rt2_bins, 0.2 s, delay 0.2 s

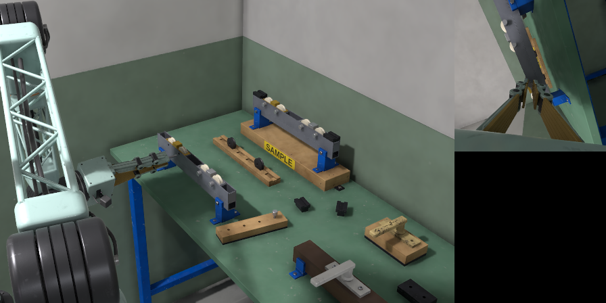R 654 540 98, 98 -22 0, 11 49 -87, 12. Base. Camera -284 -630 991, 62 60 -50, 69 -72 0

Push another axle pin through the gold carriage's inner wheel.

0 134 126 130 129 129 128 255 128 128 128
